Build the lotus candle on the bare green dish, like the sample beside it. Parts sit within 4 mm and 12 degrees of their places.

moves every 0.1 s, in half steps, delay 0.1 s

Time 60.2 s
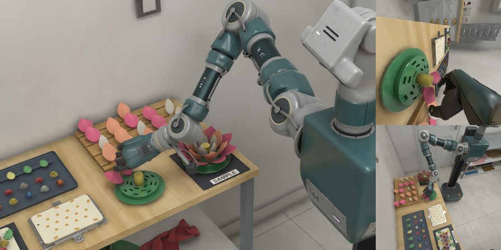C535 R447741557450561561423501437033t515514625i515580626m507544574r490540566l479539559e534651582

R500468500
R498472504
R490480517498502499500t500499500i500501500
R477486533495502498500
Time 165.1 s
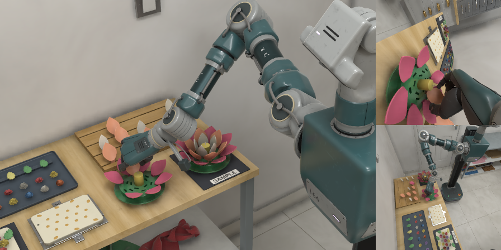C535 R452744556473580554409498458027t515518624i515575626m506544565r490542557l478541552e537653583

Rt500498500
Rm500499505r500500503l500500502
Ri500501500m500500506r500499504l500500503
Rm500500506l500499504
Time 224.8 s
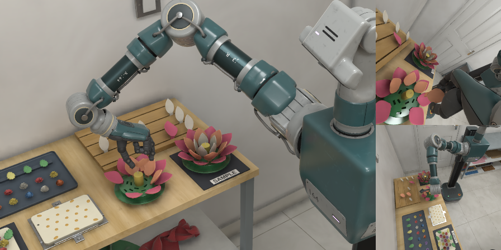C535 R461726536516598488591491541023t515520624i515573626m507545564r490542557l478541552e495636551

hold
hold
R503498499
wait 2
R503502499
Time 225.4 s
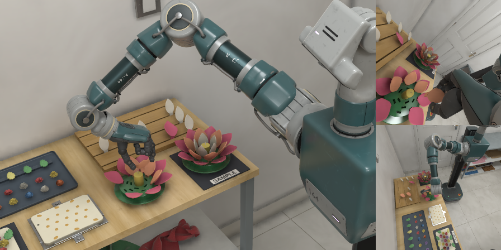C535 R461727536516598488590491542023t515520624i515573626m507545564r490542557l478541552e495636551

R502506496501502503500
R501516494504502506500
R499528493507502510500
R501538494508500508500
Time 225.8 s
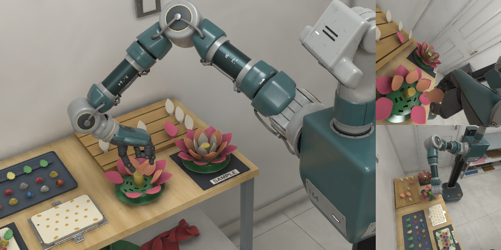C535 R460731535512599490591493540023t515520624i515573626m507545564r490542557l478541552e494637550

R501542494504500506500
R502540496
R503534499
R502520501
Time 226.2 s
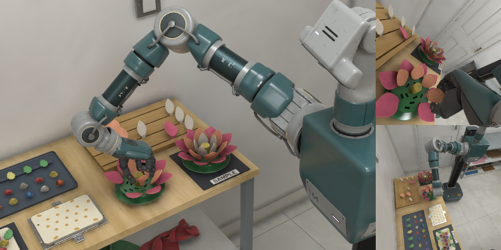C535 R460739534510599492591494540023t515520624i515573626m507545564r490542557l478541552e492640548

R503508499
R503502499
hold
hold
hold
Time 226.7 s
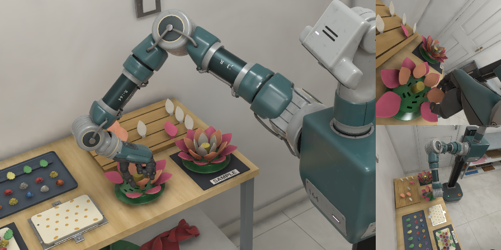C535 R460741535509599492591495540023t515520624i515573626m507545564r490542557l478541552e491641548

hold
R504500500499500502500
R506504501498500504500
R506510501
R504512500
R503508499
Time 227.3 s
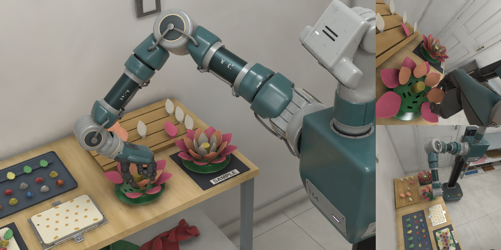C535 R460742535508599491592496540023t515520624i515573626m507545564r490542557l478541552e491642549

R503502499
hold
hold
hold
R503500499
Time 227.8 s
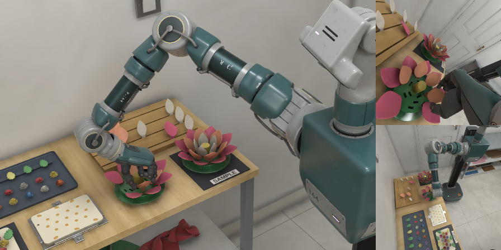C535 R460743535508599491592496540023t515520624i515573626m507545564r490542557l478541552e491642549

R503502499
R503502499
R503502499
Rt501503499i500496499
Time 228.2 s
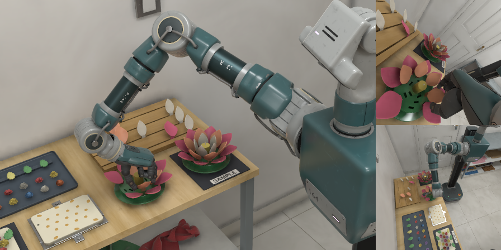C535 R460744535508599491592496540023t515520624i515573626m507545564r490542557l478541552e491643549

Rt500499500i500499500
Ri500501500
Rt500499500i500502500
Rt500499500i500503500
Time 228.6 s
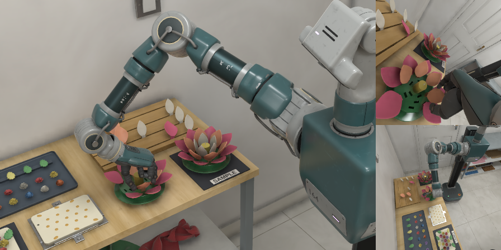C535 R460744535508599491592496540026t515518624i515574626m507545564r490542557l478541552e490643549

Rt500498500
Ri500502500m500500501r500500501l500500501
Rt500499500m500499505r500499504l500499504
Rm500499507l500499503
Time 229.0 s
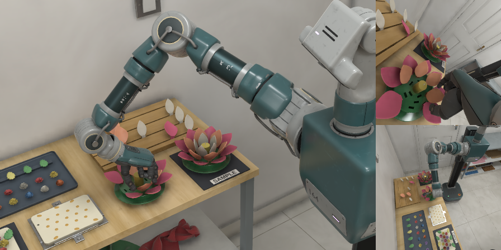C535 R460744535508599491592496540029t515517624i515577626m507544566r490542559l478541553e490643549

Rm500499507l500500503
Rr500500502l500500502
Rm500500503r500500502
Rl500500502
R503498499r500500502
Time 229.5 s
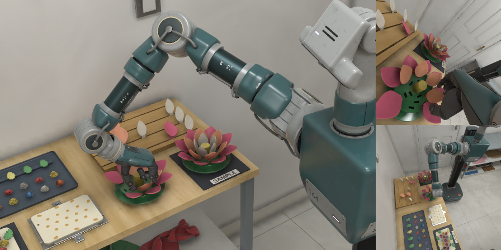C535 R460744535508599491592496540028t515517624i515577626m507543574r490541563l478540557e490643549

R503496499r500500502l501500501
R503488499r500499503l501499502
R503480499r500500502l501499501
R503472499r500500501
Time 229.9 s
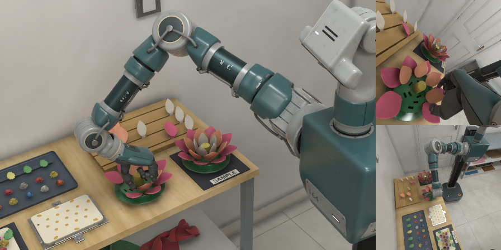C535 R460742535508599491592496540028t515517624i515577626m507543574r490540566l479539559e491642549

R503466499
R504464500500502500500
R505468502500504500500
R509476510500514500500t500501500i500499500
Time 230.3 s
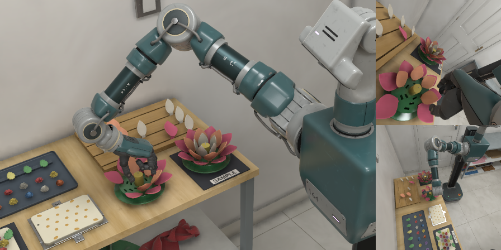C535 R460735535508599491592497539028t515517624i515577626m507543574r490541566l479539559e494638551

R514486522500528500500t500505499i500494499m500500499r500500499l500500499
R521494536500544500500t500502500i500498500m499500500r500499500l500500501
R527498549502560501500t500502500i500498500l500500501
R531498559502570501500t501506500i501495500m500500498r500500499l500500499
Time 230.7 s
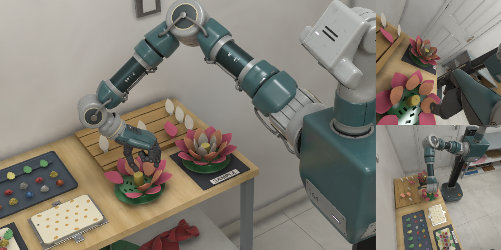C535 R464733543504599489600497508024t515519624i515574625m506543574r490540566l479539560e502640560

R534498563502576501500t500499500i500499500m500500501r499500500l501500500
R536500562502578501500t500504499i500495499m500501500r500500499l500500499e559504545
R534500561503580499500t499498500i499502500m500500502r500500501l500500501e552490530
R534498561503580499500e548480519
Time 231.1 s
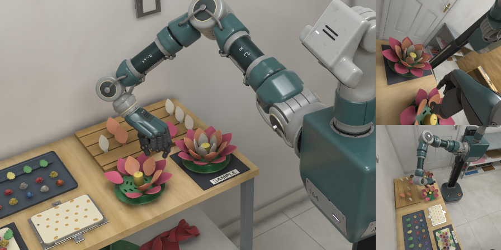C535 R470733557497599489587497451020t515522624i515571625m506543574r490540565l479539559e515640570

R535498564503580499500m500500501
R535498564503578499500
R535500564501578498500
R534500563500580500500
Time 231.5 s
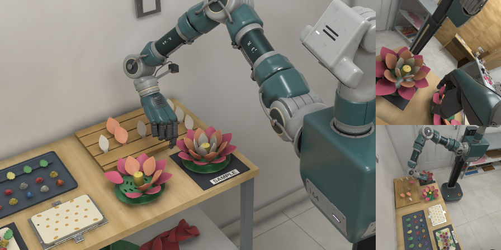C535 R477733571493599493544497410023t515521624i515573625m506543574r490540566l478539560e525634572

R534500563502580501500
R534498563501578498500
R534498563501578498500
R532500562501580498500
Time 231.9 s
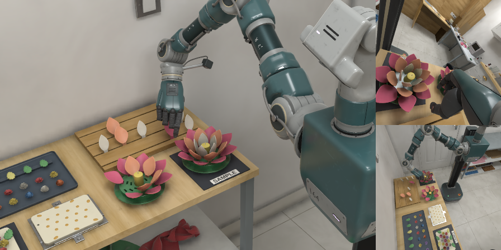C535 R484733586491600498486497401023t515521624i515573625m506543574r490540566l478539560e534630573

R532500562501580498500
R530500561501578498500
R529500559501574498500
R524500550501564498500
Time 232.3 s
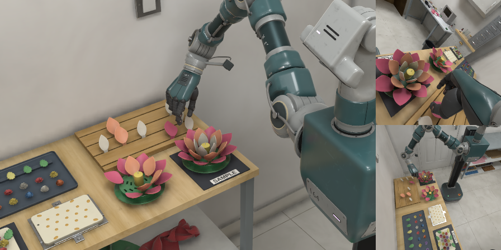C535 R491733600492600503433497426023t515521624i515573625m506543574r490540566l478539560e542627573

R520504539500552500500
R513508525500534500500
R507508514502518501500
R501506503503508499500
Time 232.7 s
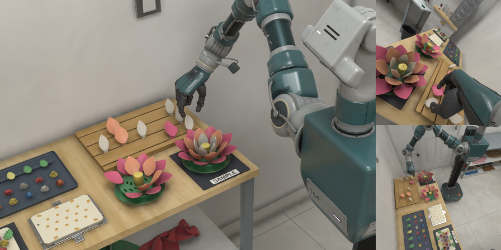C535 R494735607493600505415497448023t515521624i515573625m506543574r490540566l478539560e546627573

R501502498
R499500497500500500500
hold
hold
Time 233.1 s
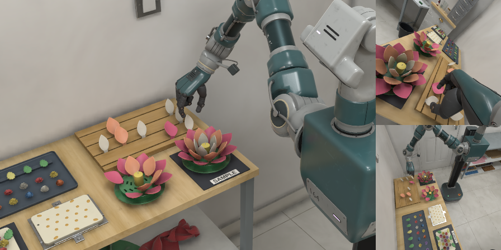C535 R494735607494600505414497449023t515521624i515573625m506543574r490540566l478539560e545627573

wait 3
R500500496
hold
R499500497
hold
hold
R500498500
R499500502
R497504507
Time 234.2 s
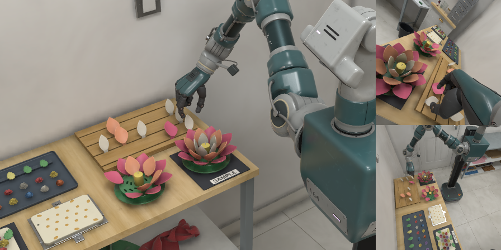C535 R493735607494600505414497449023t515521624i515573625m506543574r490540566l478539560e545627573

R495512511
R495524511500498500500
R494534508
R496536505
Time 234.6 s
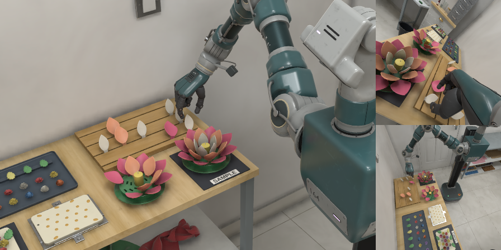C535 R493738609494600505415497448023t515521624i515573625m506543574r490540566l478539560e544630575

R500532500
R502520496
R501508498
hold
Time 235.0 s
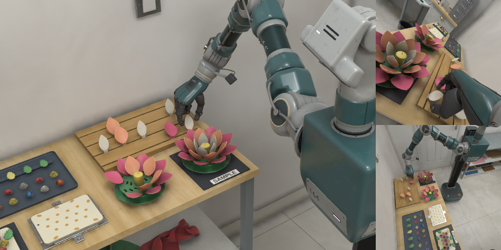C535 R492745610494600505415497448023t515521624i515573625m506543574r490540566l478539560e542636578

hold
R501500498
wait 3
R499500497t500502500i500498500
R499502497t501506499i501494499m500500498r500500498l500500498
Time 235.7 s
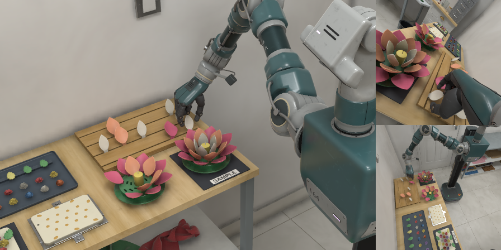C535 R492746610494600505415497448022t515521624i515573625m506543574r490540566l478539560e542636578

Rt500504500i500495500m500501500r499500500l501500500
Rt500503500i500496500m500500501r500500501
Rt500502501i500497501m500500501r500500501
Ri500499500
Rt500501500i500498499
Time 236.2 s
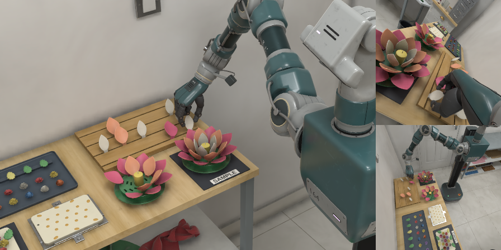C535 R492746610494600505415497448016t515525624i515568626m506543574r490540566l479539560e542636578

Rt500505499i500494498m500500498r500501498l500500498
Ri501493498m500500497r500500497
R502498496t501507499i501493499m500500497r500500497l500500497
R502498495504500502500m500500497r500500497
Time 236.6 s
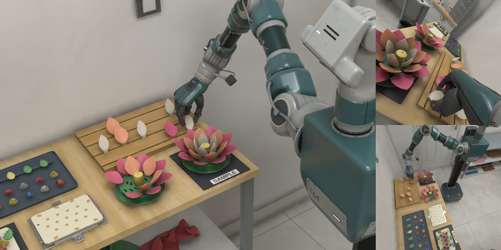C535 R492746610494600505415497448015t515525624i515567625m506544572r490540564l479539558e542636578

R503496493507500503500m500500497r500500497l501500498
R503492493508500506500m500500497r500500497l501501498
R502490496t500506498m500500497r500500497l500501498
hold
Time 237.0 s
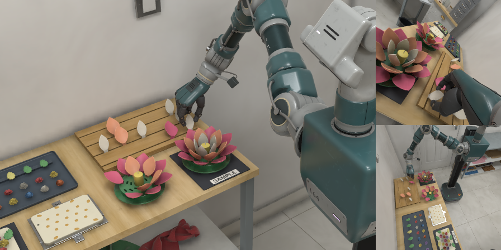C535 R493745609491599510415497448014t515526624i516567625m506544568r490540560l479540555e545634577

R501498498502500501500m500500497r500501498l500500498
hold
hold
R499498497m500501499r499501499l500501499
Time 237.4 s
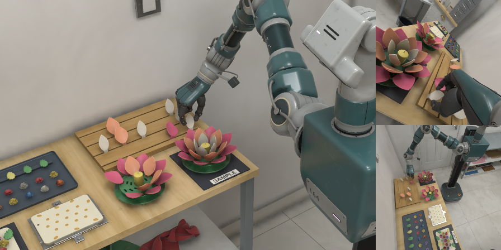C535 R493744610490599511415497448014t515526624i515567625m506544565r490541558l479540553e546634577

hold
hold
hold
hold
R502496496
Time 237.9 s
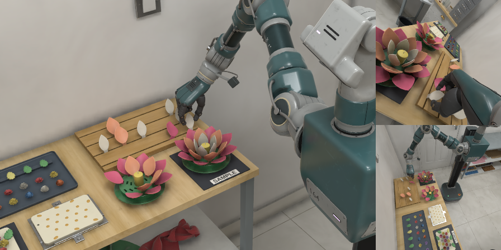C535 R492744610490599510415497448015t515526624i515567625m506545564r490542557l478541552e545634577

R502492496
R501488498
R501482498
R499478497
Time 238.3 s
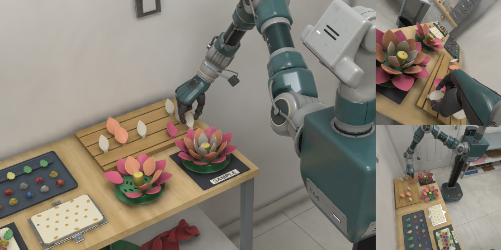C535 R493742610490599511415497448015t515526624i515567625m506545564r490542557l478541552e546632576

R499472497
R501466498
R501462498
R502460496
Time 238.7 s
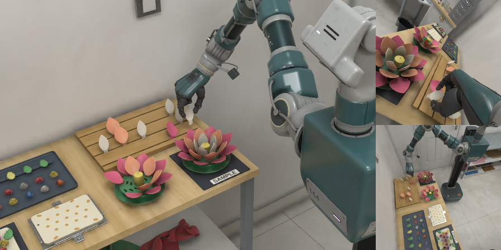C535 R493735609490599511415497448015t515526624i515567625m506545564r490542557l478541552e547627574

R499460497
R498464495
R492470483500502500500
R481476468
